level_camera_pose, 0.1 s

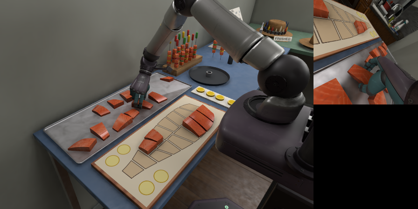R -62 551 795, -12 99 4, -31 0 -95, 42, tips 15 19 124, 24 75 125, 6 75 125, -10 41 62, -21 39 56. Base. Camera 571, 1 57 82, 100 -2 0
R484638449488599504469500405042t500500500i500500500m500500500r500500500l500500500 B500500500

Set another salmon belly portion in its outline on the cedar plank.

R484638449488599504469500405027t500504500i500499500m500497499r499500499l500501499
